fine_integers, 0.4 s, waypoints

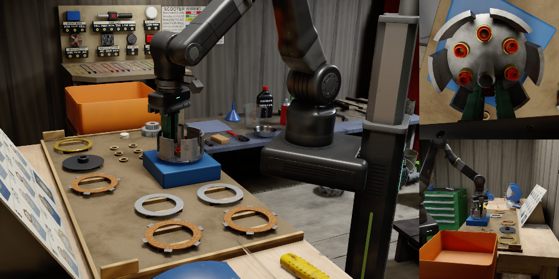R 321 386 980, 0 0 -100, 16 99 0, 14. Base. Camera -251 1359 1357, 41 -86 -32, -90 -43 2
32094,38646,97955,2468,31296,39,1373,0,0,0

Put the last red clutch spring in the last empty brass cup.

32140,38654,97988,2468,31298,21,2873,1,-3,-1
